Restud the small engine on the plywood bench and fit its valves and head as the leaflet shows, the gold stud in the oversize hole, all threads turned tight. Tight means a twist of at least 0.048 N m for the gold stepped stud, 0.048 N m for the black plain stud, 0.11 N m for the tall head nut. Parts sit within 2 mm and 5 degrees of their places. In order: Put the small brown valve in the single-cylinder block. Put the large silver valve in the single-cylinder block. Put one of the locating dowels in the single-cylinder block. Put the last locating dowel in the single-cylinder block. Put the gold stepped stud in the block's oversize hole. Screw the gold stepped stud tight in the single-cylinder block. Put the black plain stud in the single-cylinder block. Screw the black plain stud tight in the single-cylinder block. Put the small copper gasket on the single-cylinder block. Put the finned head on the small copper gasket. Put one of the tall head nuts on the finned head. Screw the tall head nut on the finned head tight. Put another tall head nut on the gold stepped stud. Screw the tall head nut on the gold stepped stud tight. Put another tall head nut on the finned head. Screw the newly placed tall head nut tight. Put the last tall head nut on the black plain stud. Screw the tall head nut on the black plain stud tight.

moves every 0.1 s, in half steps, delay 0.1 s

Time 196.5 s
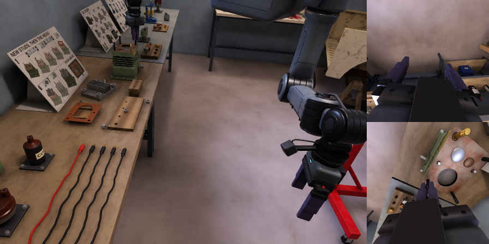C534 R441622631500600500409500458008e485494608 L582624352489599494474491404093e602592442

R499500498500610500500e537528516
R499500498500610500500
R499500498500610500500
R497500497500610500500
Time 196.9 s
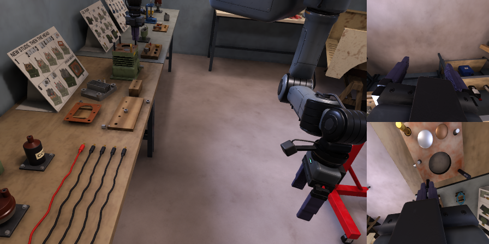C534 R442622631501600500409501542008e493501611 L583624352489599494474491404093e602593442

R496500499499610502500e534538511
R496500499499610502500
R496500499500610500500
R494500498499612502500
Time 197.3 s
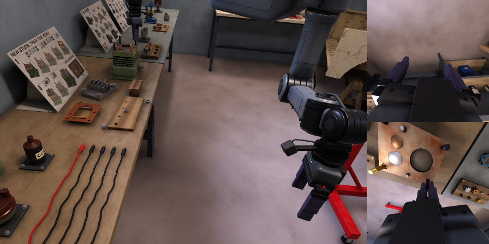C534 R442622631500600500472500596008e499509613 L583624352489599493474491404093e602592442

R494500500499612502500
R494500500499610502500e523546500
R496500501501610502500
R495500503501610502500
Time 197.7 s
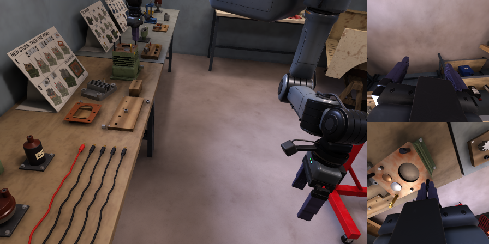C534 R442622631500600500555500583008e504518613 L583624352489599493474491404093e602592442

R495500503499610502500
R495500503501604502510
R497500503502564501508
R497500503
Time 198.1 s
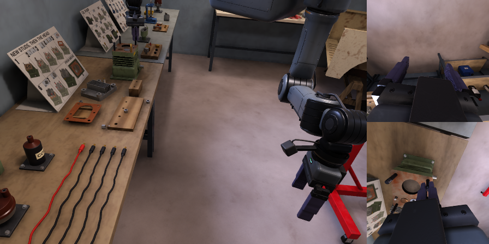C534 R442622630500600500598500520008e506525612 L583624352489599493474491404093e602592442

hold
hold
hold
R500500500499492502500
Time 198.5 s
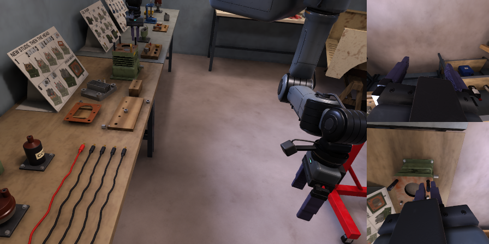C534 R441622631500600500599500517016e506525612 L583624352489599494474491404093e602592442

R500500500499452502500
R500500500500408500500
R498498499500390500500e489466503
R499500502500388500500
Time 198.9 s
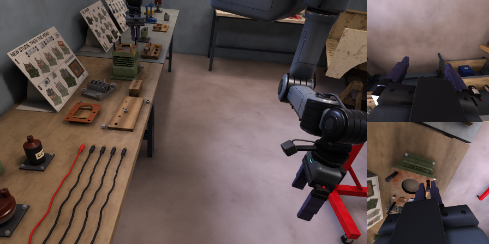C534 R441622631500600500580500561016e504519613 L583624352489599494474491404093e602592442

R500500500500388500500
R500500500500388500500
R500500500500388500500
R500500500500388500500
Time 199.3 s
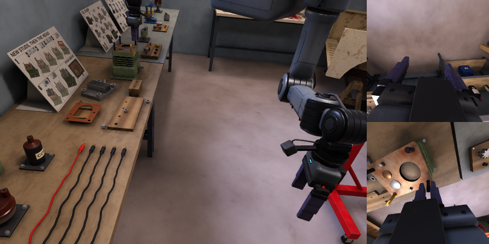C534 R441622631500600500505500600016e499510613 L582624352489599494474491404093e602592442

R500500500500388500500e476466496
R500498500500388500500
R500498500500388500500
R500500500500388500500
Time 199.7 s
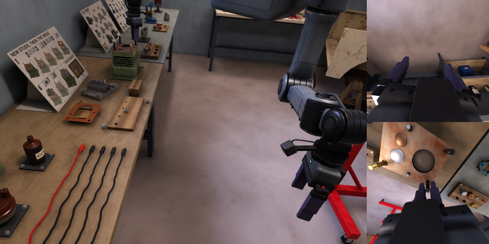C534 R441622631500600500427501568016e493502611 L583624352489599494474491404093e602592442

R500500500499388502500
R500500500499388502500e474472489
R500500500500388500500
R500500500500388500500
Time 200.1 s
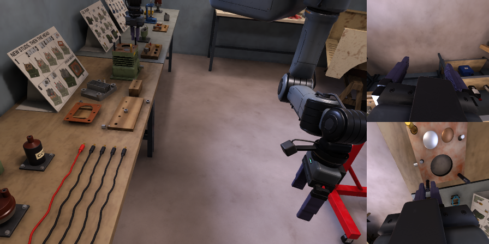C534 R441622631500600500401500487016e486495608 L583624352489599494474491404093e602592442

R500500500500388500500
R500500500500388500500e469482484
R500500500499388502500
R500500500499388502500
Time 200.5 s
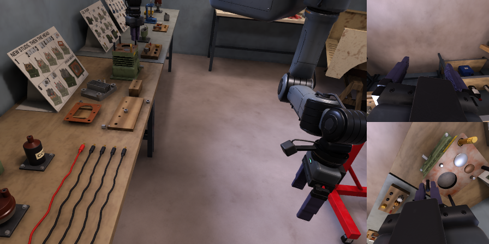C534 R441622631501600500446500416016e479490604 L582624352489599494474491404093e602592442

R500500500500388500500
R498500499500388500500e472490482
R500500500500388500500
R500500500500396500484
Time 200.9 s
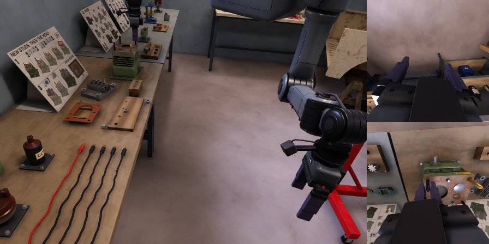C534 R441622631500600500530500404016e471488600 L582624352489599493474491404093e602592442

R500500500500436500500
hold
hold
hold
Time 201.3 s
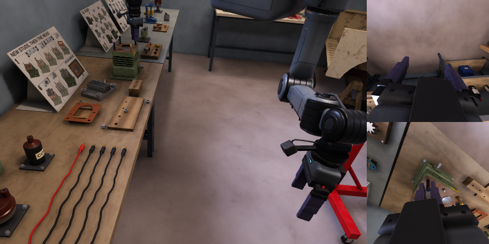C534 R441622631500600500564500423009e469487598 L583624352489599494474491404093e602592442

R499500502500500500500
hold
hold
R499500502500546500500
R499500502500592500500e528504518
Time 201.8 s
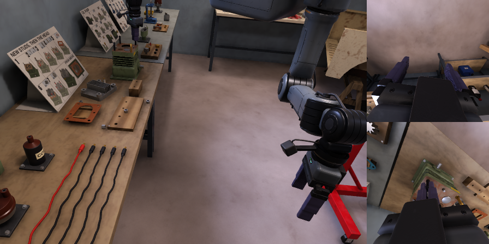C534 R441622631500600500552500415008e470487599 L583624352489599493474491404093e602592442

R499500502500604500500
R499500502500604500500
R500500500502606501500
R500500500502606501500e536516522
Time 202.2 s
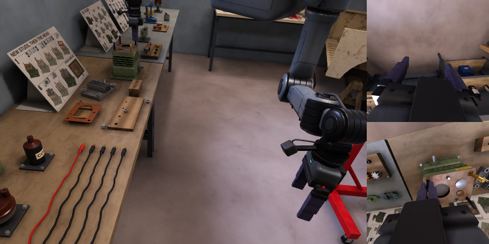C534 R441622631500600500473500404008e476489603 L583624352489599493474491404093e602592442

R500500500500604500500
R500500500499604502500
R500500500500606500500
R498500499500606500500
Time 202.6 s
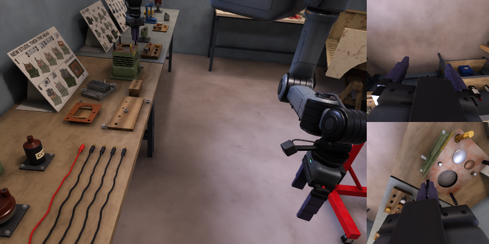C534 R441622631501600500411500454008e484493607 L583624352489599493474491404093e602592442

R499500498500604500500e537528518
R499500498500606500500
R498500499499606502500
R498500499499604502500
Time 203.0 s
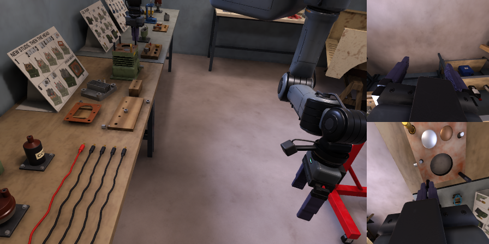C534 R442622631500600500406500533008e491500611 L583624352489599494474491404093e602592442

R496498499500604500500
R496498499500606500500
R496498499499606502500
R496498499499606502500e529540508
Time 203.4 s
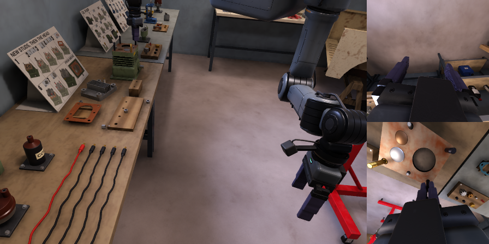C534 R442622631500600500460500592008e497506613 L583624352489599493474491404093e602592442

R496498499499604502500
R496498501499602502500
R496498501499590502500
R496498501499574502500
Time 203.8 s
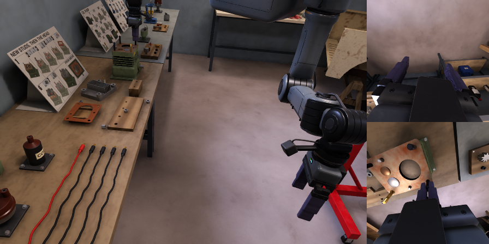C534 R442622631500600500535500594008e502515613 L583624352489599493474491404093e602593442

R496498501499568502500
R496498501500566500500
R496498501500566500500e509532496
R498498501499568502500
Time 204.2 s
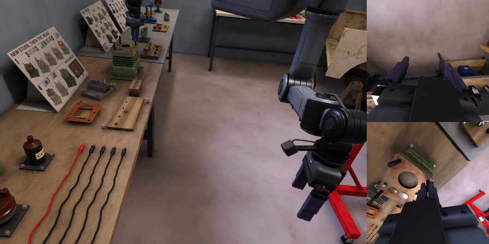C534 R441622631500600500577500564008e504521613 L583624352489599493474491404093e602592442

R498498501499568502500
R498498499500562500500
R498500499500538500500
hold
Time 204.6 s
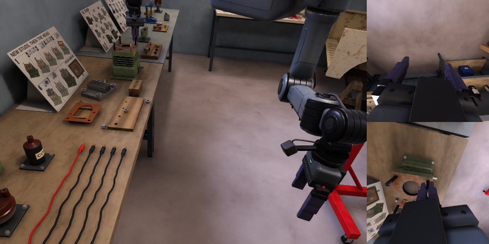C534 R441622631500600500596500527008e506525612 L583624352489599494474491404093e602592442

R498500499500502500500
hold
hold
R498500499500500500510
R498500499500500500509
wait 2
